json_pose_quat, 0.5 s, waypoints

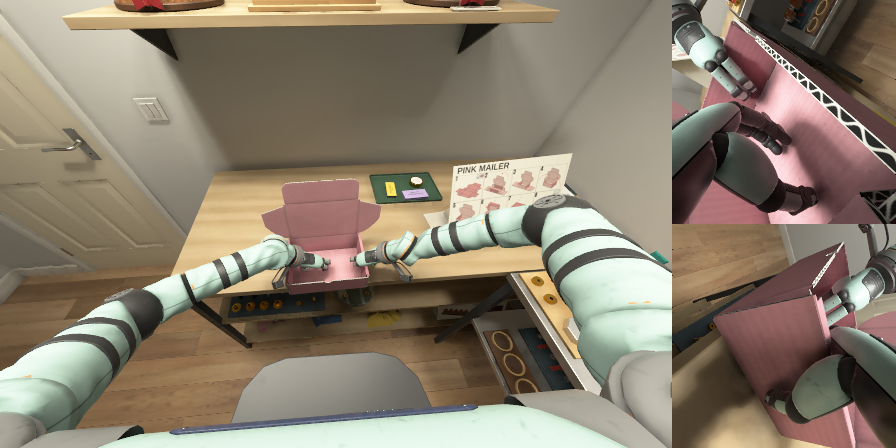R 447 -116 26, 43 1 -90, -3 100 0, 5, tips 12 32 103, 17 49 103, 4 49 103. L 440 41 16, 28 2 -96, -5 100 0, 46, tips 12 -10 104, 18 -69 105, 3 -69 105. Base. Head -4 49. Camera 71 -6 679, 64 -4 -76, -6 -100 0
{"right": {"position": [0.447, -0.116, 0.026], "rotation": [0.221, -0.018, 0.975, 0.002], "gripper": 0.005, "thumb": [0.012, 0.032, 0.103], "index": [0.017, 0.049, 0.103], "middle": [0.004, 0.049, 0.103]}, "left": {"position": [0.440, 0.041, 0.016], "rotation": [0.142, -0.024, 0.990, 0.005], "gripper": 0.046, "thumb": [0.012, -0.010, 0.104], "index": [0.018, -0.069, 0.105], "middle": [0.003, -0.069, 0.105]}, "base": [0.000, 0.000, 0.000], "head": [-0.062, 0.862]}

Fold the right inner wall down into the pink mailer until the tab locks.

{"right": {"position": [0.448, -0.116, 0.007], "rotation": [0.218, -0.018, 0.976, 0.003], "gripper": 0.000, "thumb": [0.014, 0.042, 0.099], "index": [0.017, 0.045, 0.102], "middle": [0.003, 0.048, 0.102]}, "left": {"position": [0.440, 0.043, 0.008], "rotation": [0.140, -0.021, 0.990, 0.017], "gripper": 0.048, "index": [0.020, -0.073, 0.106]}, "head": [-0.060, 0.862]}
